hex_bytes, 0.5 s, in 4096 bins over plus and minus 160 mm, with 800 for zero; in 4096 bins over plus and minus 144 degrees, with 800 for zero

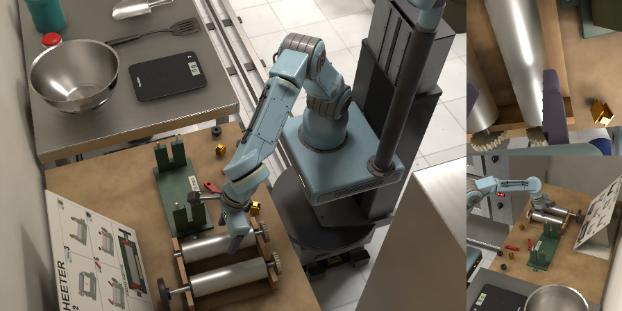R -51 1095 647, -29 95 -10, -29 1 96, 68. Camera 1197, -2 79 61, 100 2 0

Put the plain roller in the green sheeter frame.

80B83A9748008008000E3
